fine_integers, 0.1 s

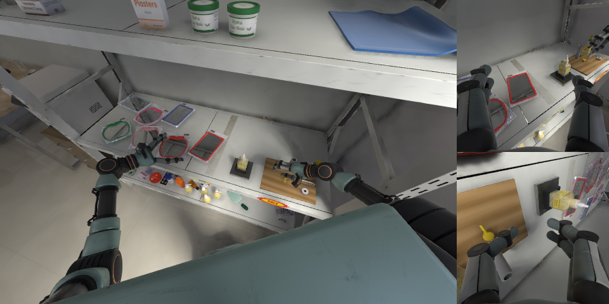R 425 -365 148, 54 39 -75, 47 60 65, 46, tips 0 -32 145, 12 31 147, -12 31 147. L 599 121 282, 42 -87 -25, -91 -40 -14, 126, tips 0 75 145, 12 -74 147, -12 -74 147. Base. Camera 123 -20 833, 57 -15 -81, -25 -97 0
42481,-36498,14769,9396,24463,8376,4580,0,-3206,14529,1151,3083,14674,-1152,3086,14656,59876,12074,28172,17012,-12478,14413,12610,0,7515,14544,1151,-7409,14653,-1152,-7409,14653,0,0,0

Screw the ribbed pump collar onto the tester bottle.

40359,-39495,13859,6241,26352,6072,4590,0,-3214,14525,1151,3102,14650,-1152,3096,14649,59884,12083,28160,17008,-12476,14422,12610,0,7515,14544,1151,-7410,14652,-1152,-7410,14652,1,-4,5
